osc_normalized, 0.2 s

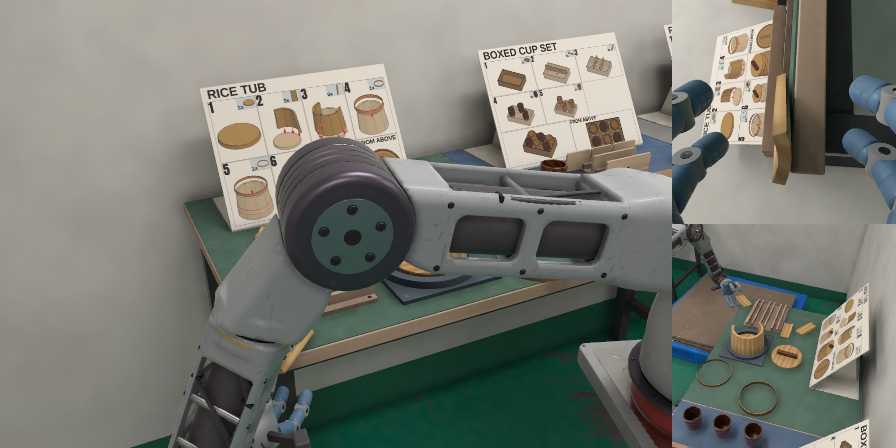R 791 -153 7, -40 -92 1, -10 4 -99, 80, tips 18 -49 147, 18 47 147, -18 47 147, -18 -46 147. Camera 723 543 562, -1 -90 -44, -100 4 -5

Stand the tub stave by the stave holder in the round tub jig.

[-0.003, -0.012, 0.003, 0.000, 0.000, 0.000, -0.10, 0.000, 0.029, 0.000, 0.000, 0.003, 0.000, 0.000, 0.003, 0.000, 0.000, 0.002, 0.000]
